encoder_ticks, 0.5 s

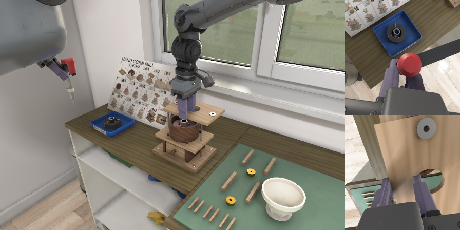R joints 85 56 -110 116 -69 -13 78, 385 -280 981, 0 0 -100, 94 -35 0, 34. L joints 77 71 -98 115 -42 3 64, 453 239 1044, 23 -52 -82, -91 -42 0, 15. Torso joints 640. Base. Camera -299 -462 1366, 83 28 -49, 30 -95 -3
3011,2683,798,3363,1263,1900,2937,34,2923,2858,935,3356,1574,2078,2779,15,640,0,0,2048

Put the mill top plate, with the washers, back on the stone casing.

3021,2615,790,3359,1262,1904,3000,1,2926,2861,937,3359,1571,2082,2781,0,637,0,0,2048
